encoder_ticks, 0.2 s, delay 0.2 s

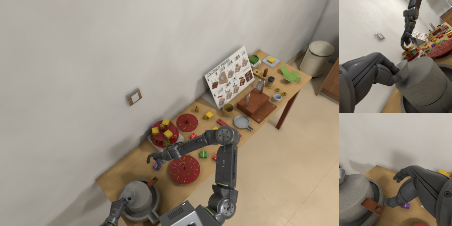R joints 131 50 -147 120 61 -12 99, 506 -125 981, -5 60 -80, 100 8 0, 54, tips 13 6 105, 20 73 105, 5 73 105, -8 34 56, -18 32 50. L joints 87 73 -107 128 11 -2 67, 453 114 958, 32 -51 -80, -46 65 -60, 0, tips 13 -32 104, 20 -41 105, 5 -43 106, -9 -36 47, -18 -35 43. Torso joints 681. Base. Camera -59 49 2257, 49 -31 -81, -65 -75 -11
3539,2617,381,3414,2744,1910,3173,54,13,6,105,20,73,105,5,73,105,-8,34,56,-18,32,50,3035,2875,825,3509,2177,2031,2808,0,13,-32,104,20,-41,105,5,-43,106,-9,-36,47,-18,-35,43,681,0,0,2048

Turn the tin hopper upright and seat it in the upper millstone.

3539,2617,381,3414,2744,1910,3173,54,13,6,105,20,73,106,5,73,105,-8,34,55,-17,32,49,2971,2874,872,3501,2163,2032,2800,0,15,-47,98,18,-33,102,4,-36,102,-9,-36,47,-18,-35,43,681,0,0,2048
